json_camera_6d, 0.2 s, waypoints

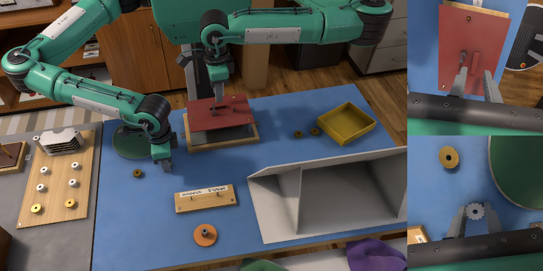R -108 80 961, 7 65 76, -13 -75 65, 31. L 41 -121 951, 8 65 76, -14 -75 65, 28. Base. Camera 784, -7 -65 -76
{"right": {"position": [-0.108, 0.080, 0.961], "rotation": [-0.989, 0.144, -0.035, -0.132, -0.748, 0.651], "gripper": 0.031}, "left": {"position": [0.041, -0.121, 0.951], "rotation": [-0.988, 0.153, -0.032, -0.137, -0.747, 0.651], "gripper": 0.028}, "base": [0.000, 0.000, 0.000]}

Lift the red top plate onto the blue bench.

{"right": {"position": [-0.108, 0.082, 0.964], "rotation": [-0.989, 0.143, -0.036, -0.132, -0.748, 0.650], "gripper": 0.000}, "left": {"position": [0.042, -0.117, 0.954], "rotation": [-0.987, 0.155, -0.033, -0.139, -0.746, 0.651], "gripper": 0.028}, "base": [0.000, 0.000, 0.000]}
